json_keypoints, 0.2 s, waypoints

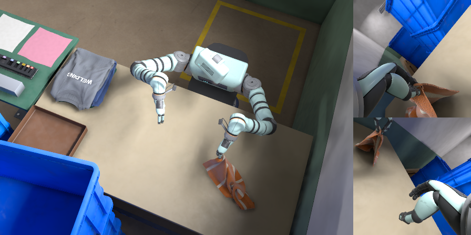R 621 -152 1063, 0 0 -100, 92 38 0, 44, tips 13 11 105, 17 68 106, 4 68 105. L 689 190 1037, 11 -1 -99, -99 11 -11, 1, tips 11 -27 105, 18 -40 105, 3 -42 106. Base. Camera 1419 178 2671, -45 -14 -88, -38 92 5
{"right": {"points": [620.6, -152.1, 1182.9, 591.1, -164.0, 1062.9, 650.6, -139.4, 1063.0], "thumb": [12.5, 10.8, 104.7], "index": [17.4, 67.6, 105.6], "middle": [3.8, 67.9, 105.0]}, "left": {"points": [676.1, 190.4, 1155.9, 678.5, 190.7, 1035.4, 699.6, 188.3, 1037.7], "thumb": [10.7, -26.8, 104.6], "index": [17.7, -39.9, 104.8], "middle": [3.3, -41.6, 106.1]}, "base": [0.0, 0.0, 0.000]}

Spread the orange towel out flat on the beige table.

{"right": {"points": [620.5, -152.4, 1183.0, 590.9, -164.4, 1062.9, 650.6, -139.7, 1063.1], "thumb": [12.4, 10.9, 104.7], "index": [17.5, 68.0, 105.8], "middle": [3.8, 68.1, 104.8]}, "left": {"points": [648.2, 173.1, 1181.0, 653.9, 172.7, 1060.7, 673.9, 171.3, 1063.3], "thumb": [16.4, -58.5, 90.3], "index": [15.0, -20.4, 93.6], "middle": [4.8, -30.2, 99.3]}, "base": [0.1, 0.2, 0.000]}
